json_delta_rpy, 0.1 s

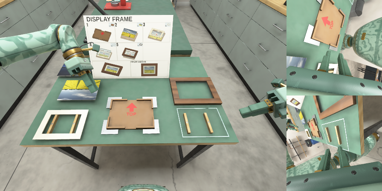R 372 -361 107, -1 78 -62, 1 -62 -78, 22. L 469 193 125, -55 -44 -71, -77 -6 63, 22. Base. Head 0 52. Camera 144 0 499, 61 0 -79, 0 -100 0

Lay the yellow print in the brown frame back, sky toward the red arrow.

{"left": {"position": {"x": 3.0, "y": 2.0, "z": -1.9}, "rotation": {"roll": 2.4, "pitch": -2.3, "yaw": -8.5}}}
